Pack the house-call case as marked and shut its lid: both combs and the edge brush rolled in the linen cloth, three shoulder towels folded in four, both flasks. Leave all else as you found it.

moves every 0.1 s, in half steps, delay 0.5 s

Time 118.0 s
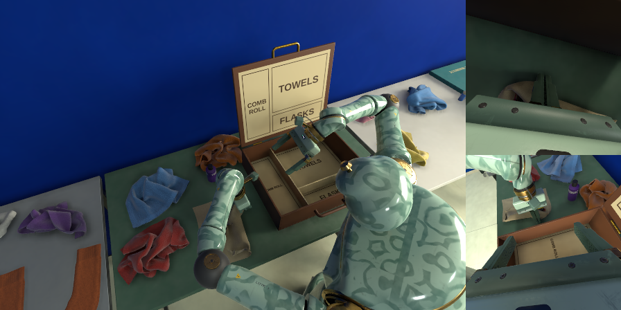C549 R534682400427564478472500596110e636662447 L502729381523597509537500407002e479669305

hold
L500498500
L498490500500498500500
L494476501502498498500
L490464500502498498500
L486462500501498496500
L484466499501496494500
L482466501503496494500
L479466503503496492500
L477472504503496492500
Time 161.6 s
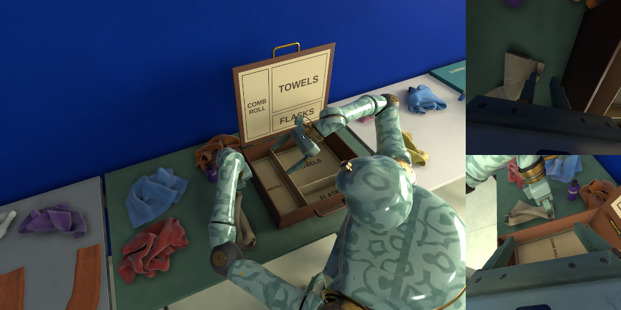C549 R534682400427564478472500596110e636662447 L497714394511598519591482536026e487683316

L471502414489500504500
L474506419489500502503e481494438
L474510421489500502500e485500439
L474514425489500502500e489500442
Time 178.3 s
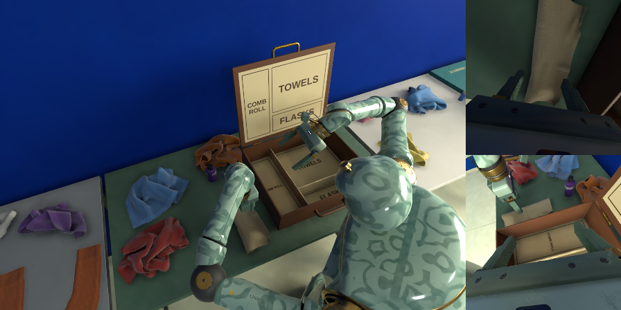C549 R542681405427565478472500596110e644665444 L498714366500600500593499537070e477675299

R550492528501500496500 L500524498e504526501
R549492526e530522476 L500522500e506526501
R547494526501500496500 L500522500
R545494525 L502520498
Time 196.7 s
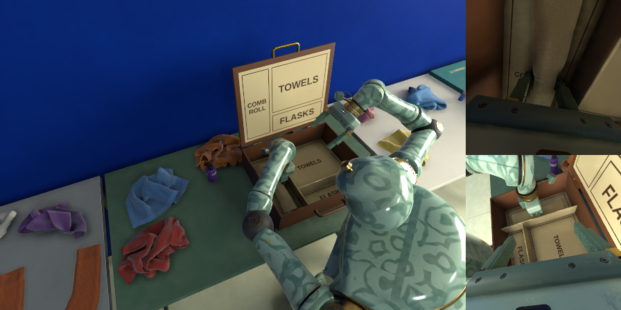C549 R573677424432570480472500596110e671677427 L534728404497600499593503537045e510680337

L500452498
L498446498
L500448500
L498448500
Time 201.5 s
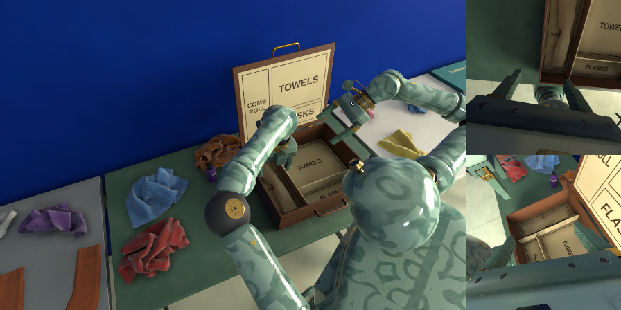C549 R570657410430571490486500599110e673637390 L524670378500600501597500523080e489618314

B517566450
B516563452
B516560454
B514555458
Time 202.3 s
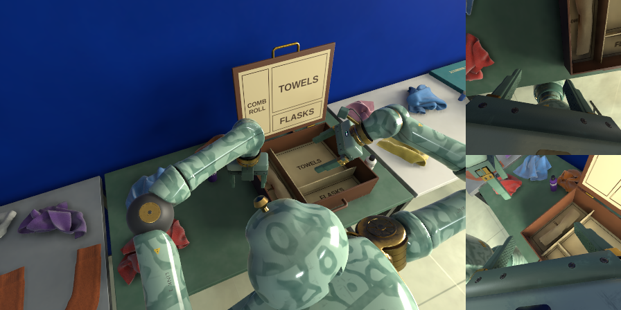C549 R556657382430571512516500599110e649637333 L502670366500600501600500493080e451618315

B504519485
B502510492
hold
hold
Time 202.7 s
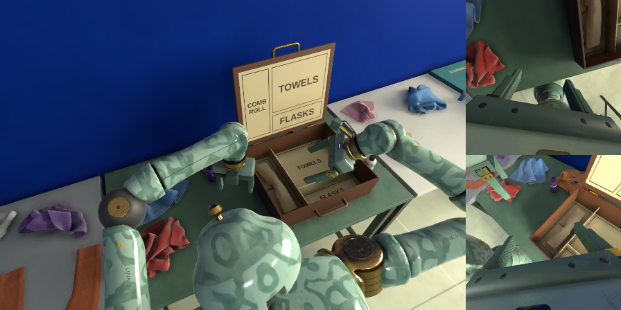C549 R548657374432571520528500596110e635637314 L493670363500600501598500481080e436618319

hold
hold
hold
hold
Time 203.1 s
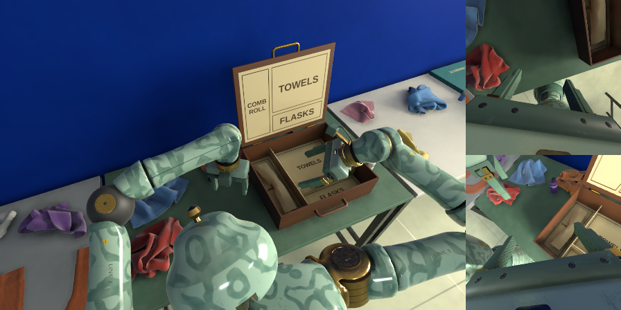C549 R545657370433571523532500595110e630637306 L490670362500600501597500477080e431618321

hold
R492502497502494498500 L491500494500498500500
R483504493505486495497 L481500491500496500500
R471508489509480491500 L472502487502492500500
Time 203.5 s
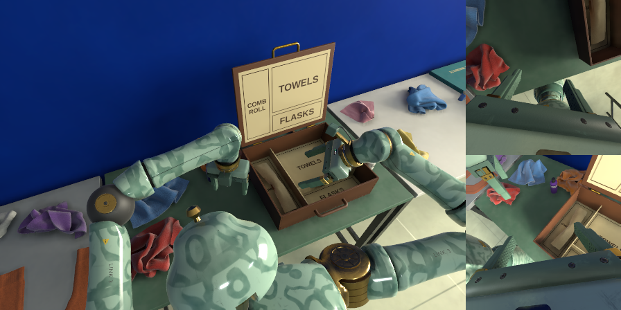C549 R545657370433571523532500595110e629637306 L490670362500600501597500477080e431618321

R463510488512474490500 L464504484502490500500
R461510488512472490500 L460502482502488500500
R462510486512472490496 L460502484500488500500
R464512486512470490500 L460502484500490500500
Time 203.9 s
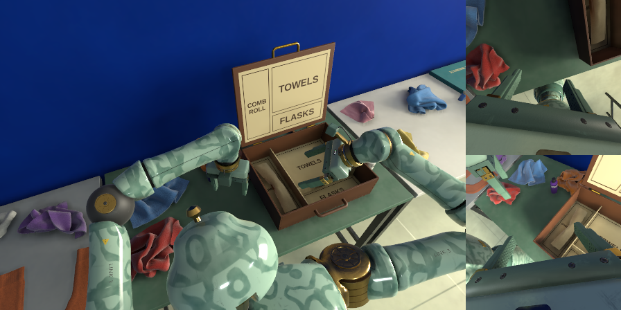C549 R545658370433571522531499595110e629637307 L489670362500600501597500477080e430618321

R464512486512470488500 L460504482502490500500
R463510488512472488500 L460504482502490500500
R461510488512472490496 L458504481500488500500
R461512488512472490500 L458502481500488500500
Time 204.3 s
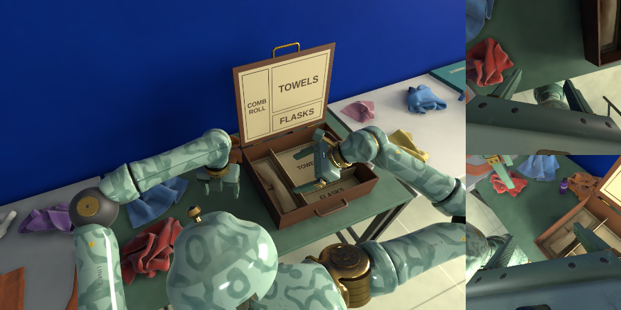C549 R538660368435574516513490599107e628641316 L482671359500600502599500484080e422616318

R464512486512472488500 L460502482500490500500
R464512486512470488500 L460502484502490500500
R463512488512470488496 L460504484502490500500
R463512488512472488500 L460504482500488500500
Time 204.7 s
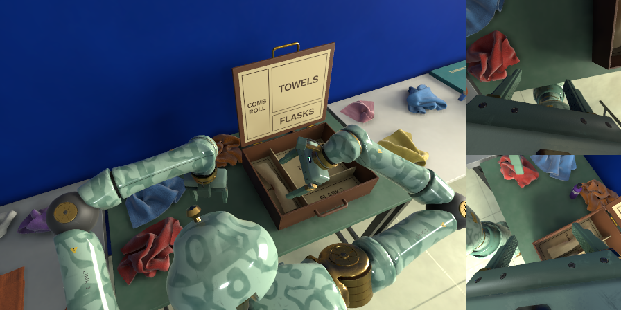C549 R530662365439578509490481598103e623648330 L474672355500600503600500492080e413615314

R463510488512472490500 L460502482500488500500
R463510488512470490500 L460502482502490502500
R465512488512470488496 L460504482502490502500
R465512488512472488500 L460504482500488500500
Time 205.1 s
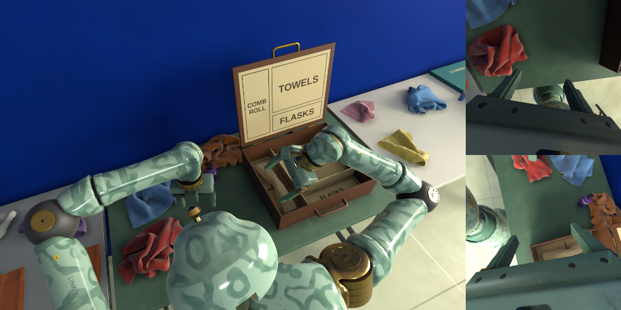C549 R522665363444583503467474591099e613655345 L465673352500600504600500500080e405615310

R463510488512472490500 L460502482500490500500
R463510488512472490500 L460502482502490500500
R465512488512472490496 L460504482502488500500
R465512488512472490500 L460504482500488500500
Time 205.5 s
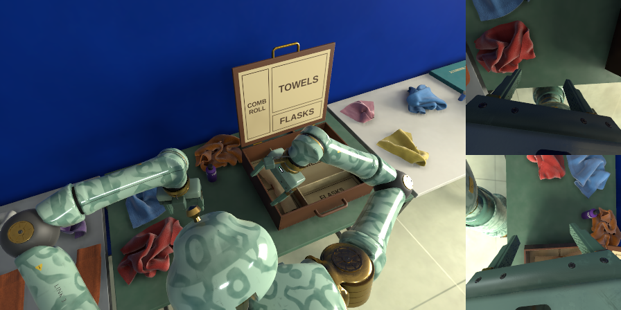C549 R514668361451587499446470579095e603657355 L456673348499600505600500509080e397614304

R465510490512472488500 L462504482500490500500
R465510490512470488500 L460504482502490500500
R465510490512470490496 L458502481502490500500
R465510488512472490500 L460502482500488502500
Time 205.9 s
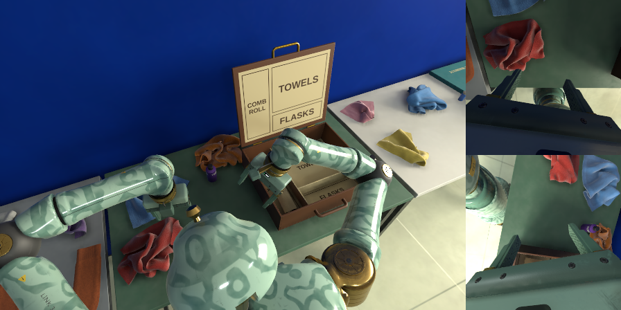C549 R506670358459591497428470562091e592655363 L448674344499600506599500517080e390614298

R465510490512472490500 L460504482500488502500
R465510490512470490500 L460504482502490500500
R465510490512472490497 L460502482502490500500
R471508491509478491500 L468502487500492500500
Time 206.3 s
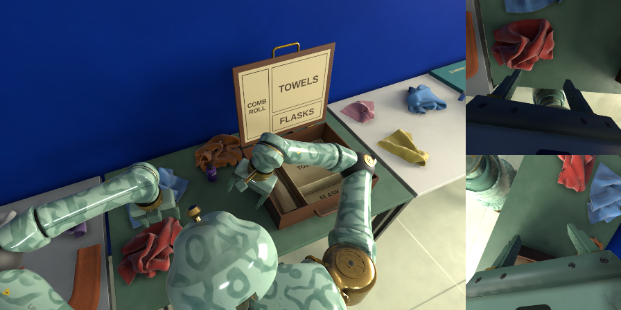C549 R499673356468595497414472542087e581652368 L439676340498600507597500525080e384616291

R481504495507484495500 L479502491500494500500
R492502499505492497500 L491500494
R498500500
hold
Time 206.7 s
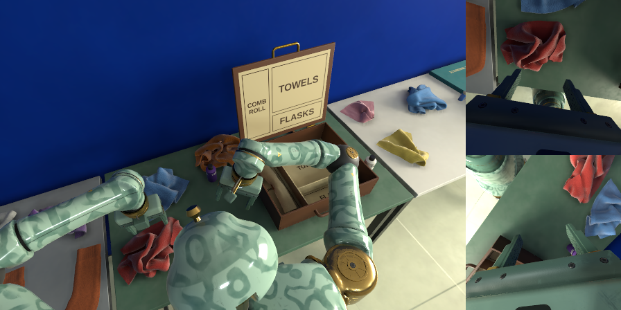C549 R491676354476597499405477519083e570647371 L430677336497600508595500533080e378617284

hold
L494504501502506502500
L488508502502514502496
L483514503502524500500
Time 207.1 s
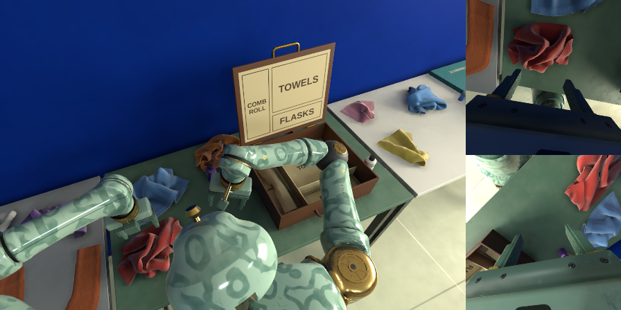C549 R486677353481598501402481506080e563644372 L425677334497600508593500537080e376618279

L479518505504530501500
L475520506504532503500
L475520506504532503495
L477520506504534503500
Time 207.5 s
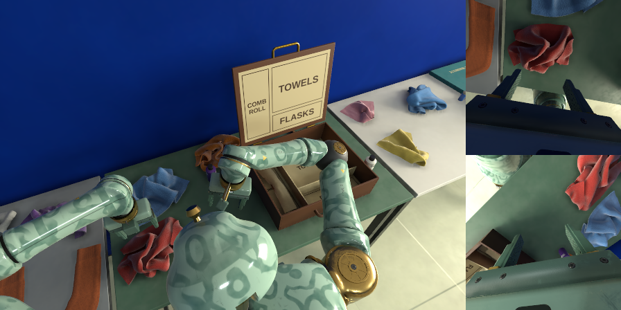C549 R486677354481598502402481506080e563644372 L424678335497600509594500534080e375619279

L477520506504532503497
L475520506504532503500
L475520506504532503497
L477520504504534503500
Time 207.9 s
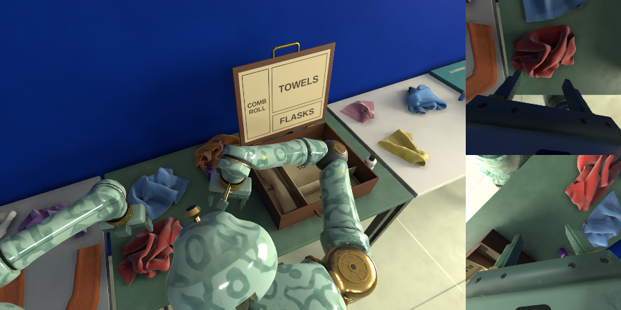C549 R486677353481598502402481506080e563644372 L420682336498599511599501512070e372625277

L477520504504534501500
L477520506504532501500
L477520506504532503495
L477518504506532503500
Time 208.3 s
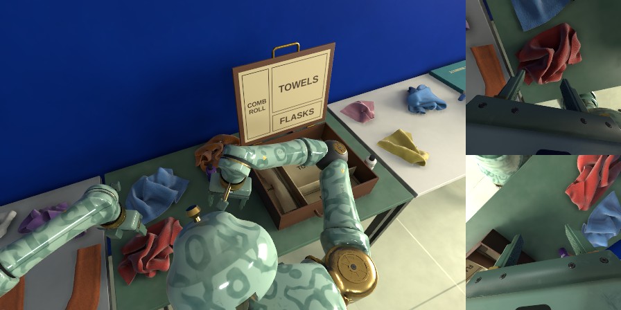C549 R486677354481598502402481506080e563644372 L414686337500599514599502487064e369632274

L475518504506532503497
L475520504504532503500
L477522506504534503497
L477520506504534503500
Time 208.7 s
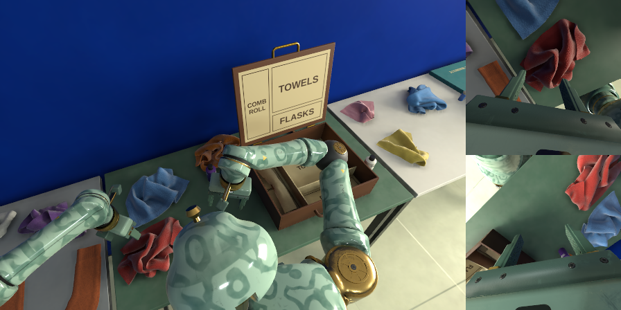C549 R486677353481598502402481506080e563644372 L409691339503599516593503463059e366638271

L477518504504532503500
L477520504504532503500
L477518504504532503496
L481516503504526501500
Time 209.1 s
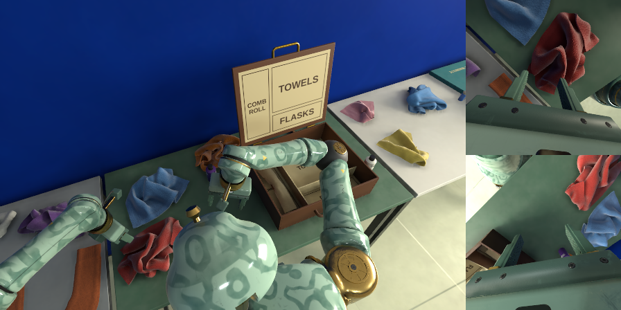C549 R486677353481598502402481506080e563644372 L404695340506598518581506442053e365643268

L488510502502518500500
L494504501502510502500
hold
L500500500500500500500
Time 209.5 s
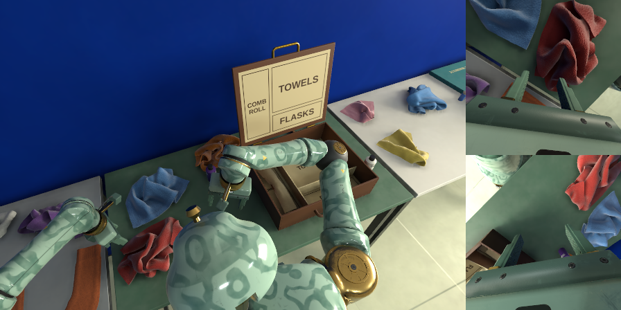C549 R486677353481598502402481506080e563644372 L399700341509598519564509424049e364647266

hold
hold
R494500499499506506497
R486502500498512510493
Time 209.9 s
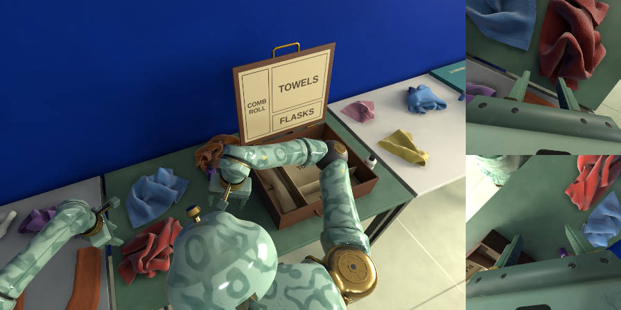C549 R486677354481598502402481506080e563644372 L396702342511598519554511417050e364649265

R478504500496518514500
R469508501495524517496
R465512501495528519500
R466514499497528522495
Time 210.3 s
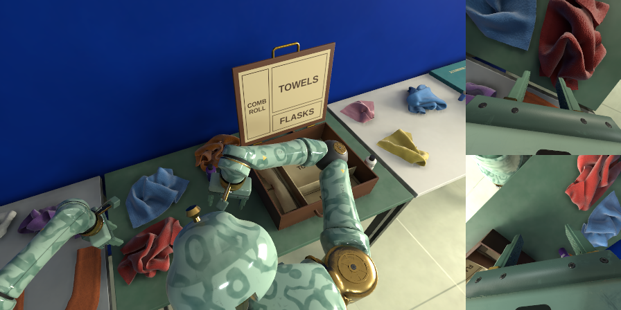C549 R486677354481598502402481507079e563644372 L396702342511598519554510417050e364649265

R466516497497528522500e490548498
R466518497495528521496
R466520495495528519500
R466522495497528520495
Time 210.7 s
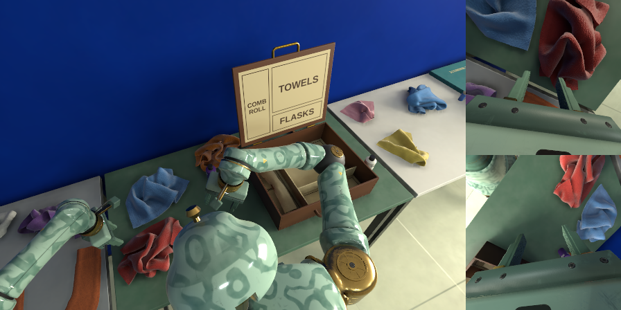C549 R481679354470595503407471522069e562649372 L396702342511598519554510417050e364649265

R467526493497528520500
R466526495497528520496
R467528493495528521500
R467530491495528521495
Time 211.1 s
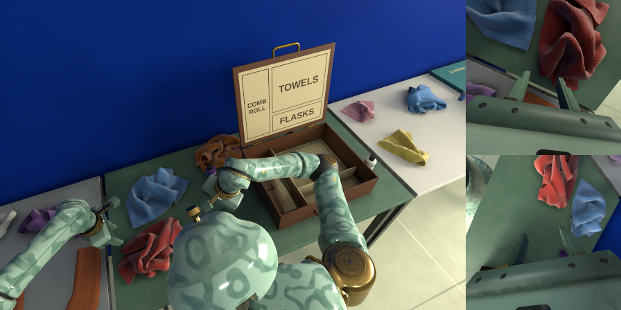C549 R473683354457590507420458542060e560659372 L396702342511598519554510417050e364649265

R467530491497528520500e485526494
R465530490497528520496e484508497
R463530490497528522500e485474508
R464530486497526520496e476410521
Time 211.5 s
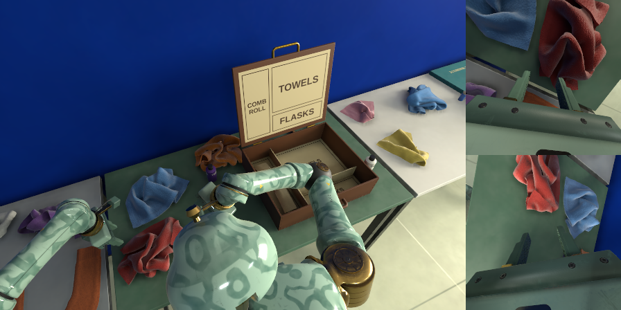C549 R465688352447583515437449559051e557667371 L396702342511598519554510417050e364649265

R466532484497524516500e450342520
R470536485496522510497e414296494 L500498498
R472544485497524504500e368284451
R476548486500524500497e344318408 Le500502500
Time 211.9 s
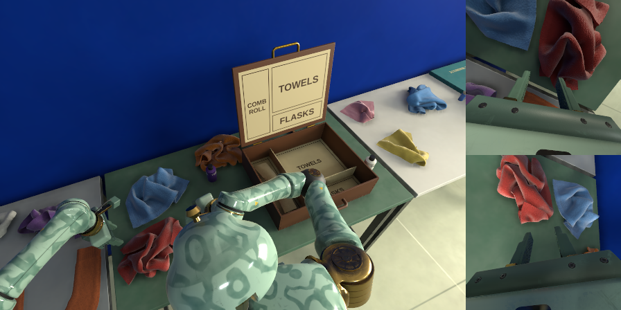C549 R458695350439575524460444572042e553673369 L396702342511598519554510417050e364649265

R478554484500526498500e354400402
R477554480500524500500e389484432
R479548478498520500500e423522461
R485536481498514500500e453532478
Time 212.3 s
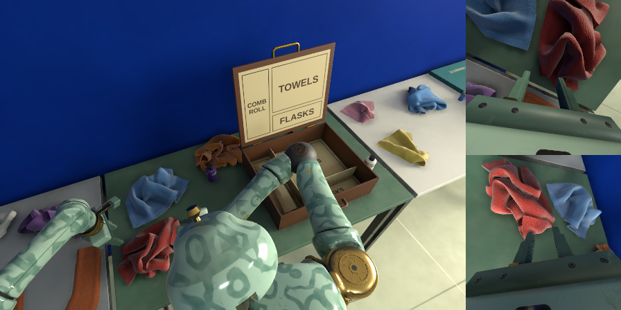C549 R450703347436569534479442579035e541645372 L396702342511598519555510417050e364649265

R492516489500508500500
R497504493500502500497
R500500500500500500497
hold
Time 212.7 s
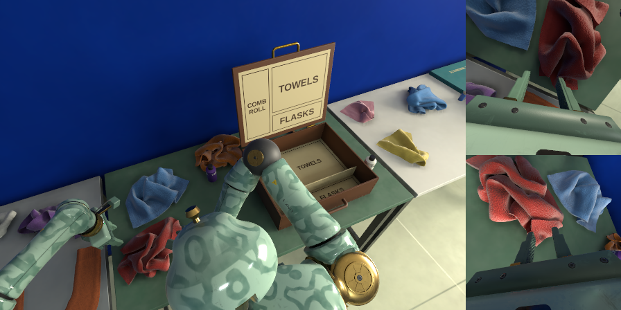C549 R445715343443569544493442581032e512622355 L396702342511598519554510417050e364649265

hold
R500498498
hold
hold
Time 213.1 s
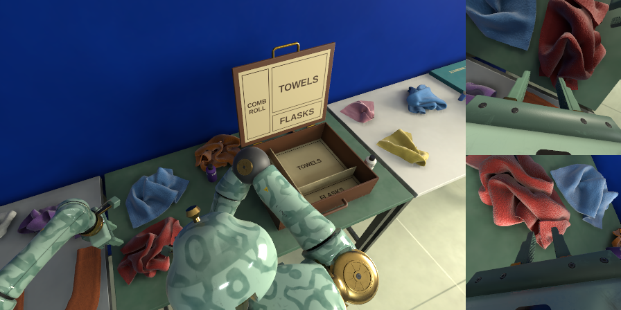C549 R443718341446570547496442582029e506626352 L396702342511598519554510417050e364650265

R498502502
R495506507
R490510511
R488514514
R486516514
R486514514
